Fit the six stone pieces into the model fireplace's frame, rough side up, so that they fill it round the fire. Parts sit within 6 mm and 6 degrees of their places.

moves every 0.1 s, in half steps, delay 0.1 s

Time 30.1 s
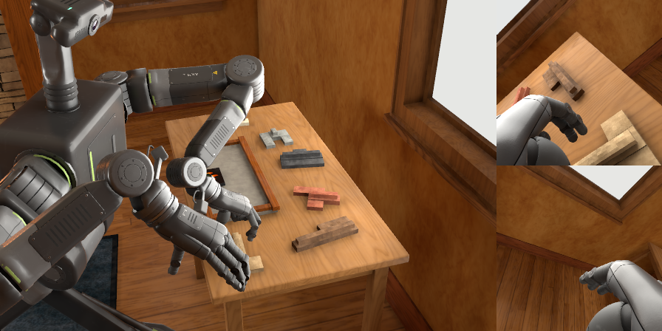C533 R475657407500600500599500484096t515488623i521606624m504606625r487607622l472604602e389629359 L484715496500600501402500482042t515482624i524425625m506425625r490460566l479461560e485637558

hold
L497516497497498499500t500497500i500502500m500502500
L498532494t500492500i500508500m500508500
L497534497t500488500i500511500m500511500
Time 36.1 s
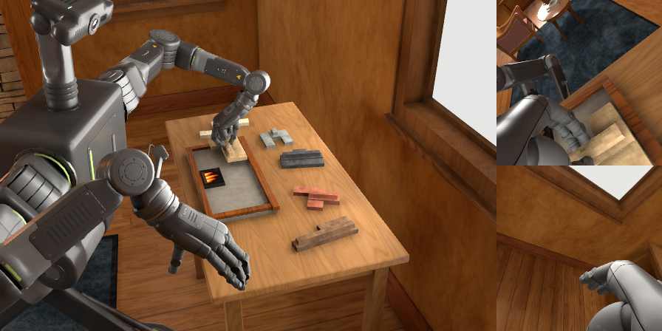C533 R475657407500600500599500484096t515488623i521606624m504606625r487607622l472604602e389629359 L473714612500600500597500525011t515465624i523440625m506440624r490457556l478458551e423642630

L499498498501502497500
R495500498500500500500 L499498498502502495500t500482493
L497498499502502495500
L496502500
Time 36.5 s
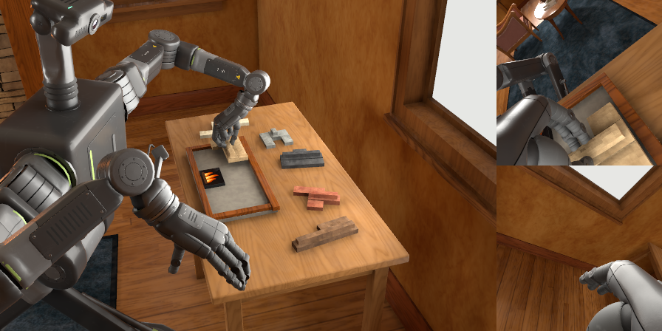C533 R475657407500600499599500484096t515488623i521606624m504606625r487607622l472604602e389629359 L474714612502600501597498524011t515465624i523440625m506440624r490457556l478458551e423642630

L495506498
L496510500
L496512500
L498512505
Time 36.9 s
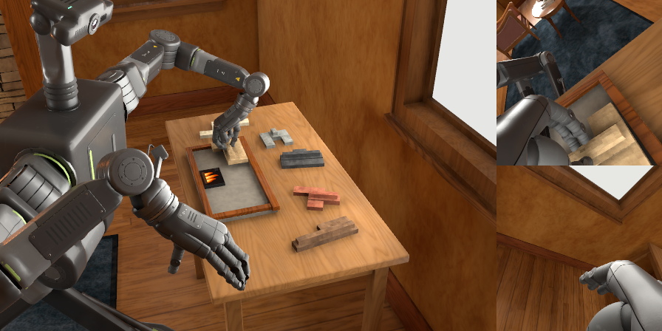C533 R475657407500600499599500484096t515488623i521606624m504606625r487607622l472604602e389629359 L474716612503600502597497524011t515466624i523440625m506440624r490457556l478458551e423642630

L501508508
R496500500 L501506506
L496506502
hold
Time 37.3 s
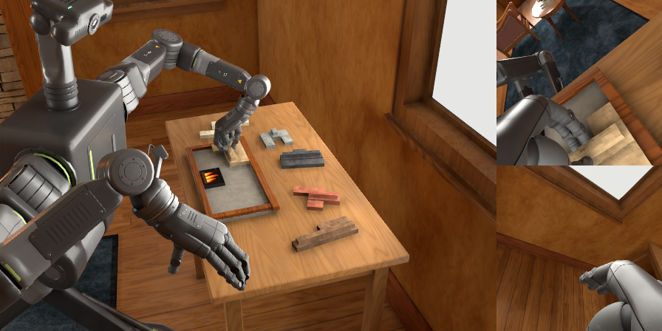C533 R475657407500600499599500484096t515488623i521606624m504606625r487607622l472604602e389629359 L475719613502600501597497524011t515465623i523440625m506440624r490457556l478458551e425642630

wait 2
L496500502t501486495i499507498m500507497
L496502502t500495498i500502499m500502499
Lt500501500i500499500m500499500
L496500502t500501500i500499500m500499500
L496496502t500502500i500498500m500498500
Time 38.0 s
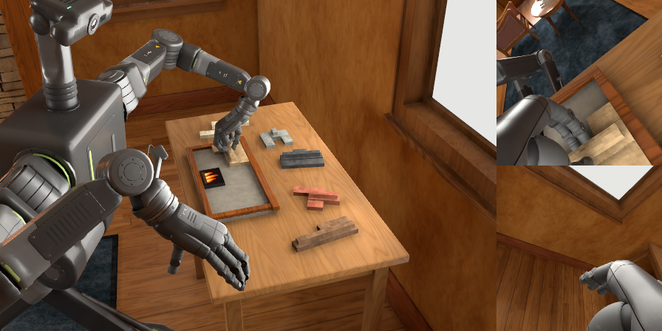C533 R475657407500600499599500484096t515488623i521606624m504606625r487607622l472604602e389629359 L475719613503600502597497524013t515466623i523438625m506438625r490457556l478458551e425642630

L496490500t500502500i500498500m500498500
L497472497t500506500i500495500m500495500r500501501l500501501
L502456488t500512500i500489500m500489500r500501502
L518450462500490500500t500512500r500502506l501502505
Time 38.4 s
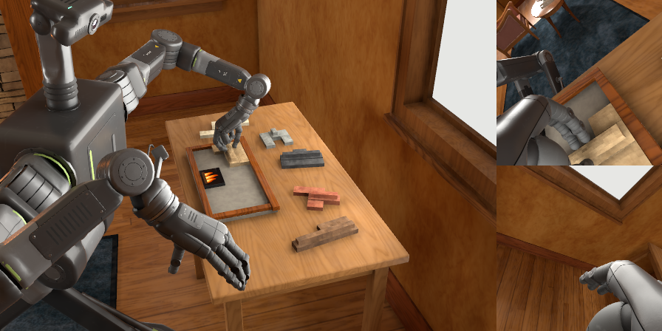C533 R475657407500600499599500484096t515488623i521606624m504606625r487607622l472604602e389629359 L475717613503600502597497524019t515469624i523435625m506435625r490458556l478459551e424642630

L537458434500478500500r500501504l501501504
L552474414498466501500t500504500l501502504
L557492406498458501500t501502501r500500502l500500504
L556500406498454501500e606478452
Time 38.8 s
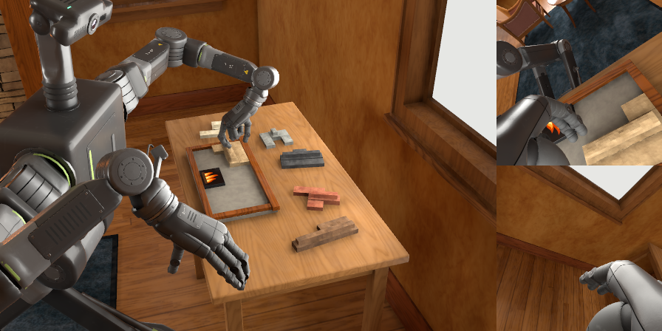C533 R475657407500600499599500484096t515488623i521606624m504606625r487607622l472604602e389629359 L483708601503600502593497538040t514481624i523425625m506425625r490459561l479461556e431639628

L555500405498450501500r500500502
L557498406499446498500r500500502l501500501
L557500406499444498500r500500502l501500501
L557502406497444499500r500500502
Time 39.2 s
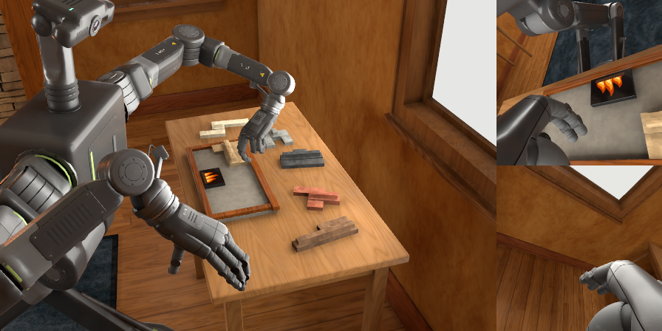C533 R475657407500600499599500484096t515488623i521606624m504606625r487607622l472604602e390629359 L496708580501600502573498568042t515482625i523425625m506425625r490459563l478461559e444636622

L557502406497444499500r500500502
L557502406497444499500
L557502406499442498500
L558502408499444498500
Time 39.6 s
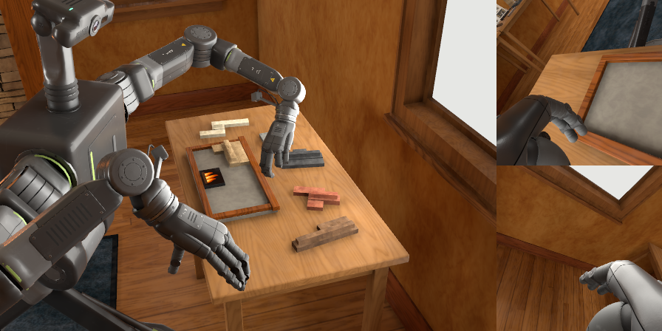C533 R475657407500600499599500484096t515488623i521606624m504606625r487607622l472604602e390629359 L510708560500600502540498592042t515482625i523425625m506425625r490459566l479461560e453635616

L558502408499446498500e572492430
L559502405499446498500
L558500408498448496500
L558502408499450498500
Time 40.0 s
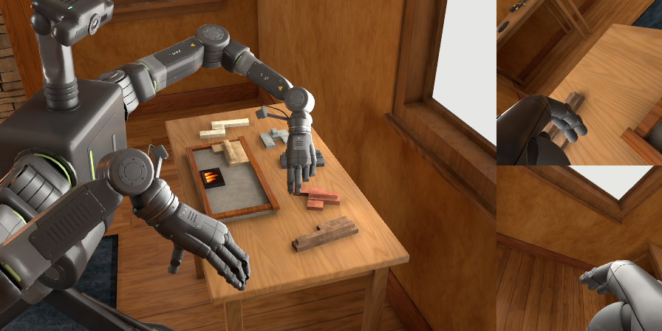C533 R475656407500600499599500484096t515488623i521606624m504606625r487607622l472604602e389629359 L523708539499600501500499600042t515482625i523425625m506425625r490459566l479461560e463632607

L558502408499454498500
L554510412500464496500
L549520420500472496500
L534532446501484497500
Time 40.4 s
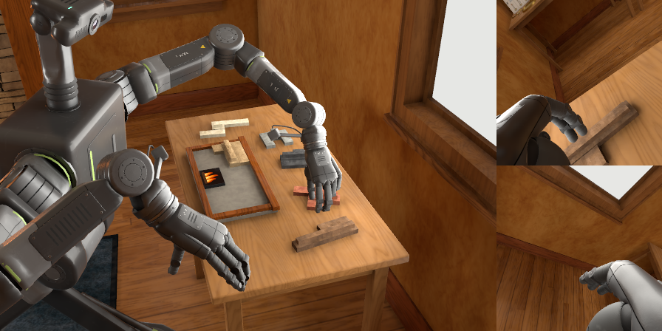C533 R475657407500600499599500484096t515488623i521606624m504606625r487607622l472604602e389629359 L536709519499600500468499595042t515482625i523425625m506425625r490459566l479461560e473627592

L515538474
L502528495
hold
L497500503
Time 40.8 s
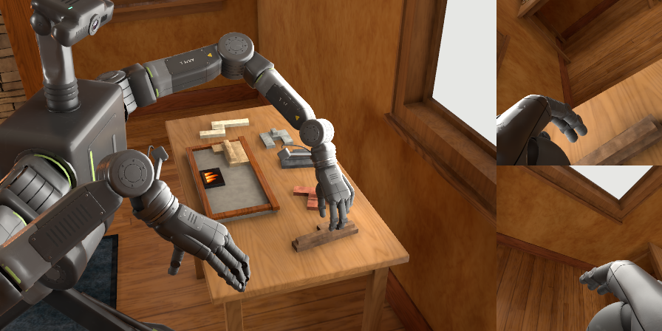C533 R475657407500600499599500484096t515488623i521606624m504606625r487607622l472604602e389629359 L541715511499600500462499592042t515482625i523425625m506425625r490459566l479461560e479630583

hold
L496502502501500497500t500497500i500502501m500502501
L497514503t500491500i500507501m500508501
L497526503501500497500t500488500i500512500m500512500
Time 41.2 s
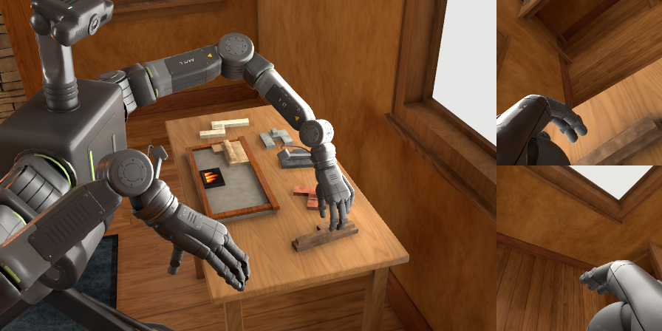C533 R475657407500600499599500484096t515488623i521606624m504606625r487607622l472604602e389629359 L541716511500600500462500592041t515481625i523425625m506426625r490459566l479461560e479630583

L497530503t500488500i500514500m500513500
L496526502t500489500i500508500m500511500
L494518502t500496500i500507500m500506500
L494510502t500500499i500503499m500502499
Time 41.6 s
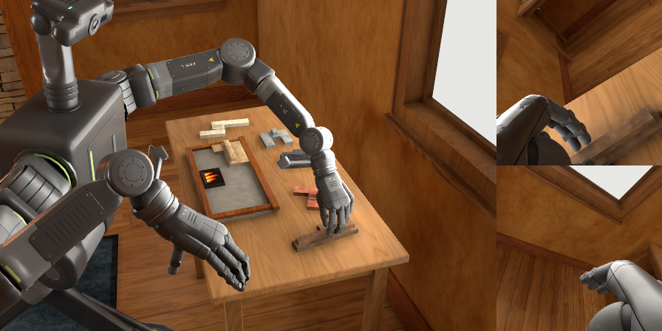C533 R475657407500600499599500484096t515488623i521606624m504606625r487607622l472604602e389629359 L542721511501600500462500592014t515468625i524439626m506439626r490459566l479461560e479634582

L494506502t501491497i499506498m500505497r500500499l500500499
Lt501483494i498509497m499508496r500500497l500500497
Lt502478492i498511496m499510495
Lt502478492i498511496m499511495r500500497
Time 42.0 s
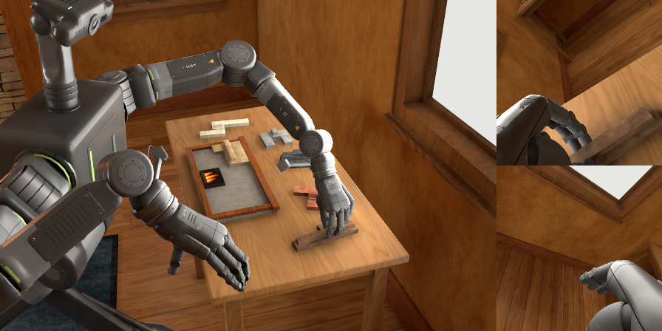C533 R475657407500600499599500484096t515488623i521606624m504606625r487607622l472604602e389629359 L541723511501600500462500592011t515467624i523441626m506441625r490459565l479461558e479635582

Lt503478492i498512496r500500497l501499498
Ll501499498
Lr500500497l501499498
Ll500500498
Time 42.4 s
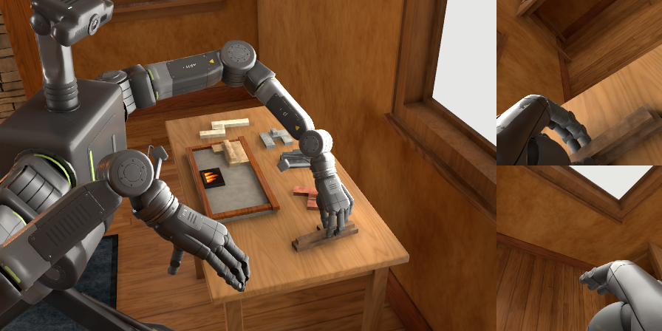C533 R475657407500600499599500484096t515488623i521606624m504606625r487607622l472604602e389629359 L541723511501600500462500592011t515467624i523441626m506441625r490459561l479460555e479635582

Lr500499497l500500498
hold
L495498504t503479492r500499498l500499498
L495488504
L494472502
L494444502m500510496r499499499l500499499
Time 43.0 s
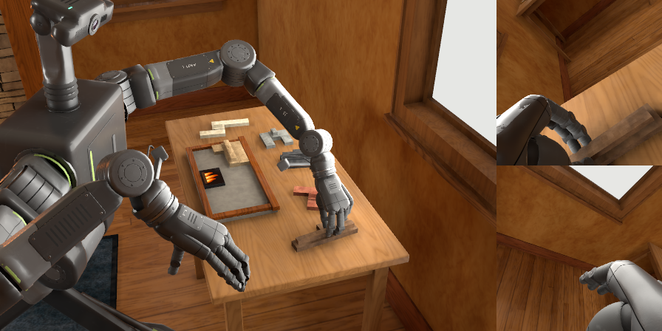C533 R475657407500600499599500484096t515488623i521606624m504606625r487607622l472604602e389629359 L541722511500600500462500592011t515467624i523441626m506441625r490458557l478459552e479634582

L488428507502502499500
L468428527500518500500t502480493i499511496m500509496
L446446547500536500500
L438470559500546500500
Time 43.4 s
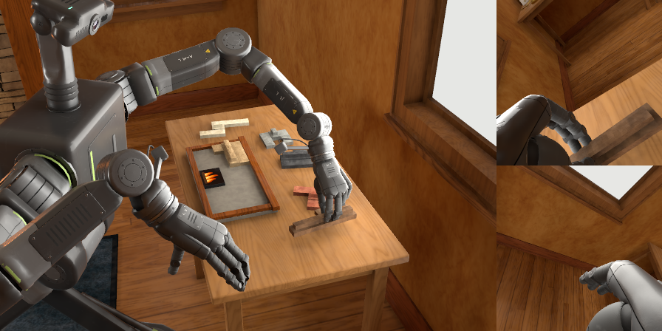C533 R475657407500600499599500484096t515488623i521606624m504606625r487607622l472604602e389629359 L538710513500600500467500594011t515467624i524441626m506441625r490458556l478458551e476627587

L440488558500552500500t502481494i498510496r500499499
L442498553500556500500t502482494
L443500549500556500500i498509497m499508496
L444502546503554501500
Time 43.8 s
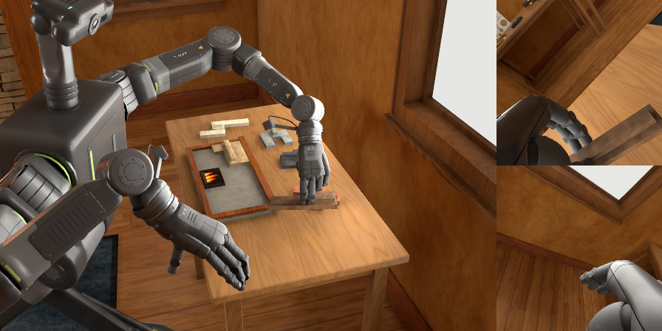C533 R475657407500600499599500484096t515488623i521606624m504606625r487607622l472604602e389629359 L526706525501600499503501600011t515468624i524442625m507441625r490457556l478458551e470631599

L445502545503554501500
L448500546501554502500
L446500547501554502500
L446500547501556502500
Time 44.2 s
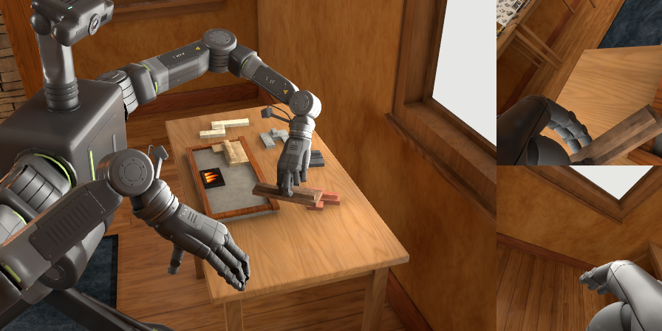C533 R475657407500600499599500484096t515488623i521606624m504606625r487607622l472604602e389629359 L516706534501600499542500591011t515468624i524442626m506441625r490457556l478458551e466634603

L445500545501554502500e522508475
L444500548503554501500e517502480
L444500548502556499500e516504482
L441500551500556500500e511504489
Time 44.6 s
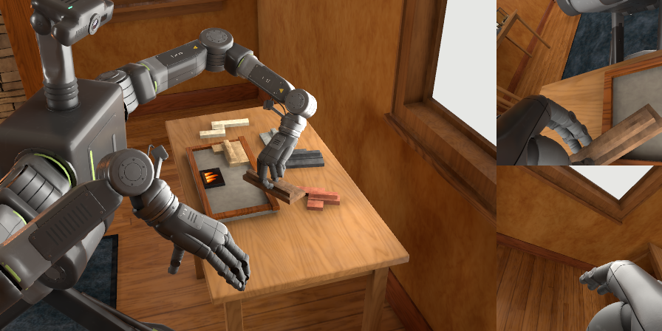C533 R475657407500600499599500484096t515488623i521606624m504606625r487607622l472604602e389629359 L505706544501600499575500567011t515468624i524442626m506441625r490457556l478458551e464634606

L439502555501552502500
L438506553503546501500
L443514549503538501500
L460524534503522501500
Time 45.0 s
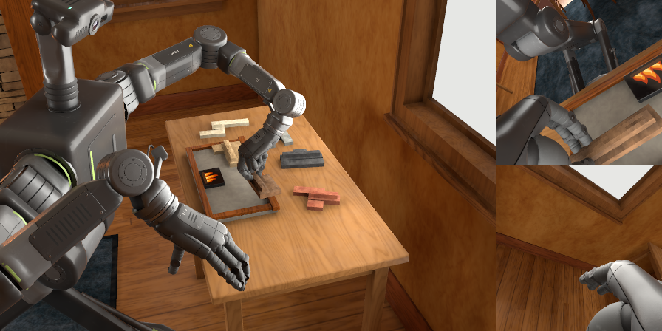C533 R475657407500600499599500484096t515488623i521606624m504606625r487607622l472604602e389629359 L493706555500600499594500533011t515468624i524442626m506441625r490457556l478458551e459634611

L476530521
L489522509
hold
hold
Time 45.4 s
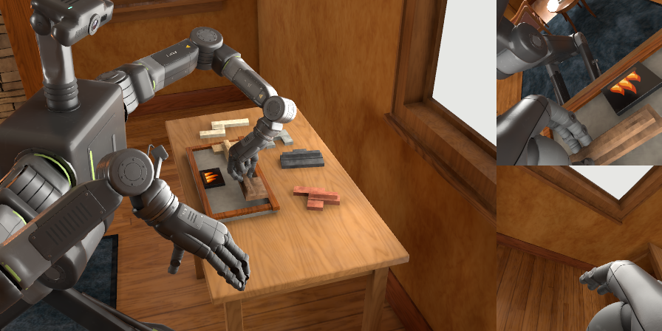C533 R475657407500600499599500484096t515488623i521606624m504606625r487607622l472604602e389629359 L487712560500600500597500524011t515468624i524442626m506441625r490457556l478458551e456636613

hold
hold
L494506502498498496500
L493512503
